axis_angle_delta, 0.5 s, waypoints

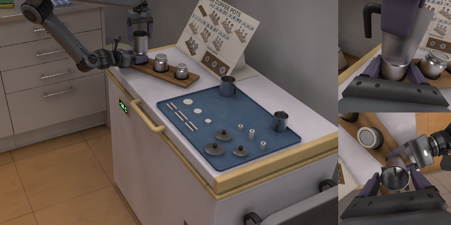R 450 45 144, 0 1 -100, -64 77 0, 82. L 447 49 48, 84 -50 -23, -51 -86 0, 68. Base. Camera -1231 -519 951, 80 20 -57, 26 -97 3

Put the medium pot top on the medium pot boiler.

right position: -0.1 -0.7 3.9; rotation: 0.01 0.03 1.00 1.3
left position: -3.5 2.1 1.0; rotation: 0.47 -0.76 0.45 0.2; gripper: 8.0
base: 0.0 0.0 0.0
